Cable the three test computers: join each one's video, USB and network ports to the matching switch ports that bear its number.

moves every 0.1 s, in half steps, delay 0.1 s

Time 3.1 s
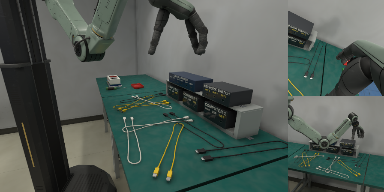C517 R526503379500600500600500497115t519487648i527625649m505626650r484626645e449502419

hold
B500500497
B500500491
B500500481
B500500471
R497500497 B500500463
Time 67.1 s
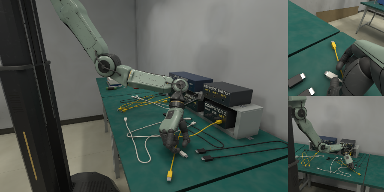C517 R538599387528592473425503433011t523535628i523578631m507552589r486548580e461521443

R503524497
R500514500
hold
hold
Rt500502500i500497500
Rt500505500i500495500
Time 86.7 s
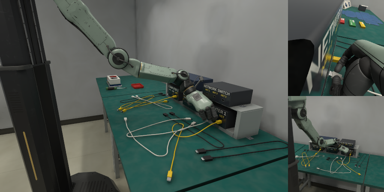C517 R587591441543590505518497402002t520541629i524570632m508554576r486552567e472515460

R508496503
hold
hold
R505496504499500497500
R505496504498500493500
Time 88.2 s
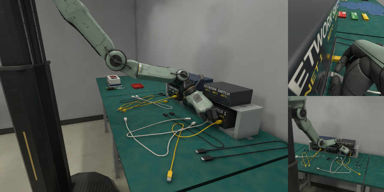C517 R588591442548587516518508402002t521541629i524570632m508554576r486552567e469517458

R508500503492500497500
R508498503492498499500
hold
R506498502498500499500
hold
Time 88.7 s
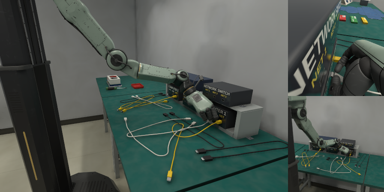C517 R588591442548587511518503402002t521541629i524570632m508554576r486552567e470516459

hold
R498500499t507526484i506475483
R489500496t506522487i505479486
R482502491t505519490i504482489m500500499
R479502492t503515492i503486492m500501498r500501498
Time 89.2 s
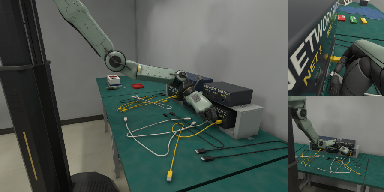C517 R587591441548587511518502402002t524541630i524570632m508554576r486552567e468518458

R487500495t501510494i502490494m500501497
R496498499t500507496i501493496m500500499
Ri501494496
Ri501494497m500499502r500500501
R496500499t500507497
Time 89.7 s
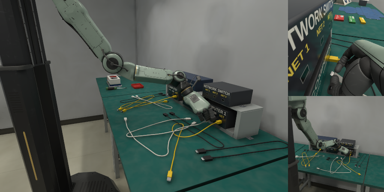C517 R584591440548587511518503402003t524540630i524570632m508555574r486552566e465520458

R481496493i501494497
R463494484500498500500t500506497
R449490471499490502500t500507497r500499501
R439486458499482504500t500507496
R438488454498476506500t500508496i501492496
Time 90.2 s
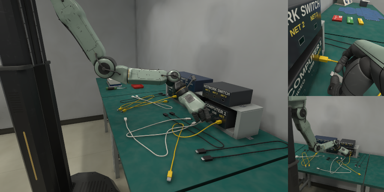C517 R575589435546588513523502403002t524541630i524570632m508554575r486552567e455525456

R441492451495470507500t500509495i502491495
R450500450495470507500t500510495i502490495
R458510453495470507500t500512494i502489494
R465520457493470506500
R472528460494470504500
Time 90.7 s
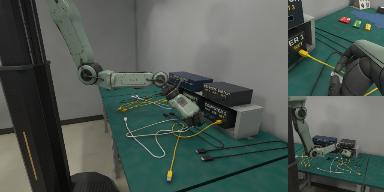C517 R560590422536591521549501413002t523541629i524570632m508554575r486552567e438532450

R480538467496476505500
R487546478497484503500
R493544489497490501500
R497534497
R498518499t501511494i502490494
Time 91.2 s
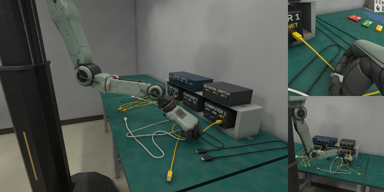C517 R556600416529593524563500423002t523541629i524570632m508554575r486552567e436532447

R498510499i502489494
Rt501512494i503488494
Ri502488494
hold
R500500500500500500500
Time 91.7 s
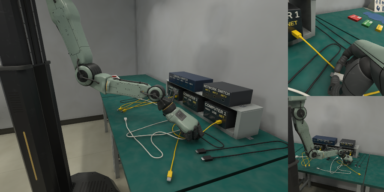C517 R556601416530592524563499423003t523540629i524569631m508554575r486552567e436532447

hold
hold
hold
R500500500
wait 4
Rt501509495i502492495m500499502r500500501
Rt500501498i500502498m500499507r500498506
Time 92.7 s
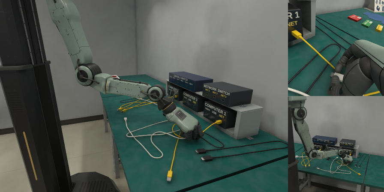C517 R556601416530593524563499423003t523540630i524569631m508554575r486552567e436532447

Rt500492500i499511499m500497510r500497509
Rt499489502i498513500m500499510r500500508
Rt499490502i498511501m500500507r500499506
Rt499496499i499504500m500501504r500499504
Ri500501500
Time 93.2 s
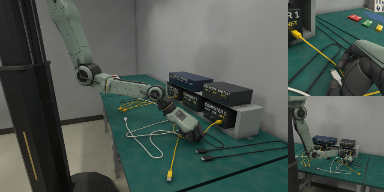C517 R556601416530593524563500423018t522530630i523583631m508552588r487549578e436532447

Rt500500499
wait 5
R497502501501514503500t500502500i500498500
R497502503501528503500t500505500i500495500
R496498505502536501500
R497496503501542503500t500500499i500499500
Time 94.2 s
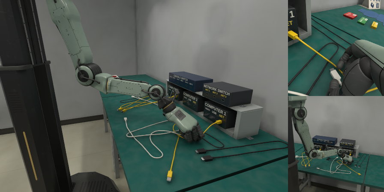C517 R556601416531593521555501416016t522532629i523581630m508552589r487548580e436532448

R497496503501546503500t500497500i500499500
R497498503502550501500t500501500
R497500503502552501500t500501499i500497499r500500499
R499502504501548503500t500501500i500499500r500501500
R499504504501540503500r500501500
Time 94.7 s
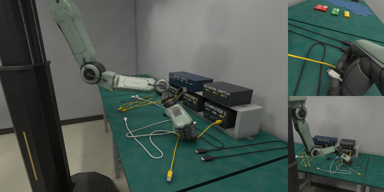C517 R555601416537593507513503401012t522534628i523578630m508552589r487548580e442531451

R499508502502526501500t501504499i501497499m500500498r500500499
R500510500500512500500t500502500i500501500m500500501r500499500
R500506500499504502500m500500501
R499504502r500500501
hold
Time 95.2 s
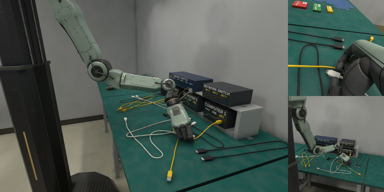C517 R555602416537593499491503400009t522536628i524576629m508552590r487548579e449528452

Ri499502502
Rt500501500i499500502
R500504500t500505500i500497501
R502504501i500496501
R502506501i500496500
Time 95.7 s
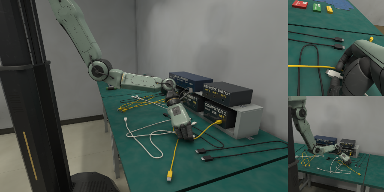C517 R555602416537593499491503400006t522538629i524575630m508552590r487548580e450528452

Ri500501500
Rt500501500i500501500
Rt500502500
Rt500503500i500501501
Rt500504500
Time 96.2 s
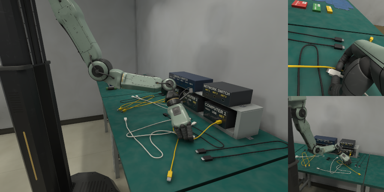C517 R555602416537593499490503400003t522541629i524575630m508552590r487548580e450528452

Rt500499500
Rt500502498i500496499m500500498r500500498
Rt501506496i501492497m500499496r500500496
Rt501512494i502488495
Rt501512494i502487495m500500496r500500496
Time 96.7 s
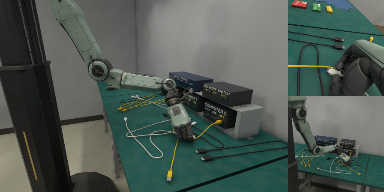C517 R555602416537593499490503400000t522543627i524574629m508552587r487548577e450528452

Rm500500496r500500497
Rt502512494m500500496r500500497
Rt502513494m500500496r500501497
Ri503487494m500500496r500501497
hold
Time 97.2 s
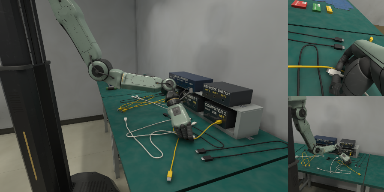C517 R555602416537593499490503400000t522544628i524574630m508552580r487549572e450528452

Rt502513493i502486494m500501497r500501497
R503502503
R503492503t502511494i502488494m500501498r500501498
R498480499502500501500i502488495m500501499r500502498
R485476484502506501500t501510495m500501499
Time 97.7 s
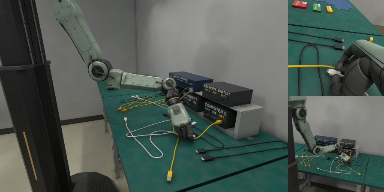C517 R555601416537593499490503401000t522544628i524574630m508553576r487551568e449528452

R470480466500512500500
R461490456499516502500i502489495
R459500455501516504500
R460502453501516503500
R461504456499516502500
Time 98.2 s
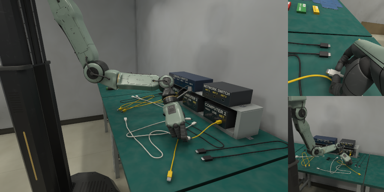C517 R546597406535594496478504402001t522544628i524573631m508554576r487552567e445530450

R466510464499514502500
R477516475499510502500
R488520487
R497518497
R500512500
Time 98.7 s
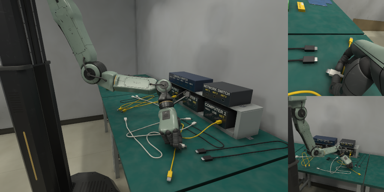C517 R539601398533594493469503405001t522544628i524573631m508554576r487552567e443530448

hold
hold
hold
Rt501506497i501494497
Rt500501500i500499500
Rt500499500i500501500
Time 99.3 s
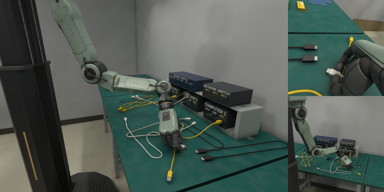C517 R539602398533594492469503405001t522544628i524574631m508554576r487552567e443530448

hold
Rt500499500i500501500
Rt500499500i500501500
Rt500498500i500502500
Rt500497500
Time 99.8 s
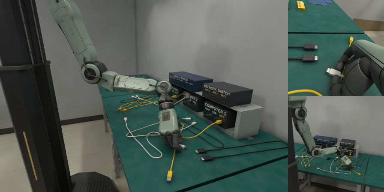C517 R539602399533594492469503405004t522542629i524575631m508554576r487552567e443530448

Rt500498500
hold
R500502500
R500504500t500501500
R500504500i500499500
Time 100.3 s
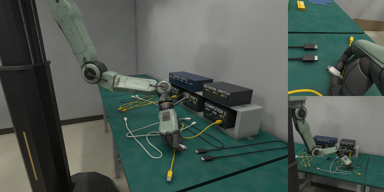C517 R539603398533594492469503405007t522539629i524577631m508554576r487552567e443530448

R500506500
R500508500
R499510502
hold
R499510502
Ri499500501
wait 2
R500508500502512501500
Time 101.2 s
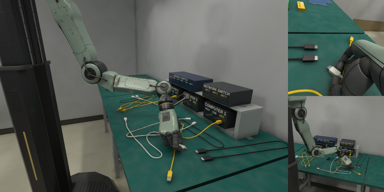C517 R539603398534594492469503405006t522540628i523576630m508554576r487552567e443530448

R502506501502522501500
R504506501502524501500
R502508501502524501500
hold
R499510502
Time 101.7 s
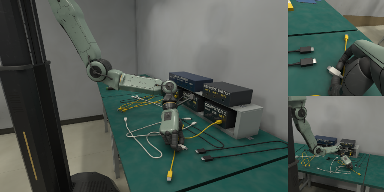C517 R540603398532594487453503412006t522540628i523576630m508554576r487552567e451527448

R499510502502502501500
hold
Ri499500502
hold
Rt501500500i500499501m500499514r500496513
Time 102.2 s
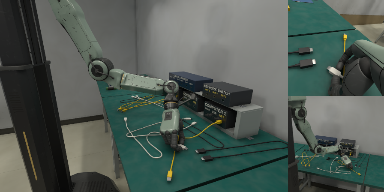C517 R540603398531594486452503413006t522540628i523576630m508554576r487552567e452527448

Rt501503500i501495500
hold
Rt500499500i499500500
Rt501508496i501492496m500500498r500500499
Rt502518490i503483491m500499496r500500496
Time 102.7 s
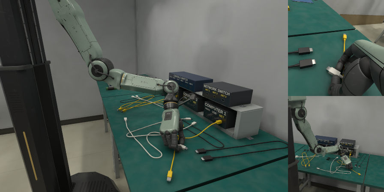C517 R540603398531594486452503413003t522541629i524574630m508553590r487548580e452527448

Rt504524486i505477487
Rm500500496r500500496
Rt504523487m500500496r500500497
R499508502m500500496r500500497
Rm500500496r500501497
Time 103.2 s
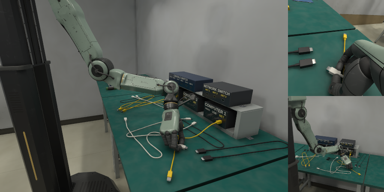C517 R540603398531594486452503413000t522543627i524573629m508552583r487548574e452527448

Rm500500496r500501497
hold
Rm500501497r500501497
hold
R499504502
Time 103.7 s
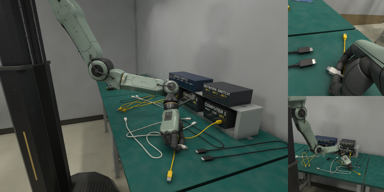C517 R540603398531594486452503413000t522543627i524573629m508553578r487550570e452527448

R497486503t503520489i504480490m500501499r500502499
R499462508500498500500t503519489i504481490r500502499
R516446527500486500500t502515492i503485492m500501498r500501498
R534448547498472499500t502514493i503487493
R549462558498466499500t502515492i503485492
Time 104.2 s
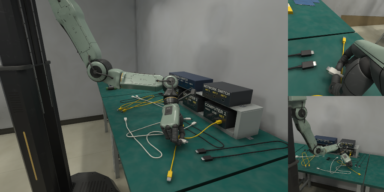C517 R541596401532594488456503410001t522543628i524573630m508554576r486552567e449528449

R556474561498464499500t503517491i503484491m500500501r500500501
R556484561498464499500t502515492i502485492m500500501r500500501
R555488560498464499500
R555492560500464500500t503516491i503484491
R555496560501464498500
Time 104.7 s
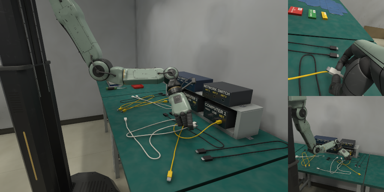C517 R556589418534594497488501401001t522543628i524573630m508555575r487552567e450527453

R554500562499464497500i503484492
R555506560499464497500
R556512550501472498500
R552516538501482498500
R544516525
